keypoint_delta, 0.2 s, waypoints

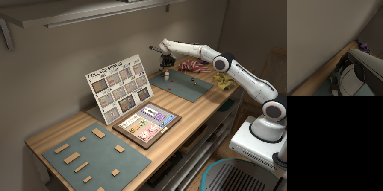R 171 745 1534, -13 99 6, 40 0 91, 4, tips 24 48 154, 26 86 156, 9 61 105, -14 57 94, -31 56 84. Base. Camera 790, 1 54 84, 100 -3 0

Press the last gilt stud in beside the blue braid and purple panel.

R500512500498500495501500504t500500500i500500500m500500500r500501499l500500499 B500500500
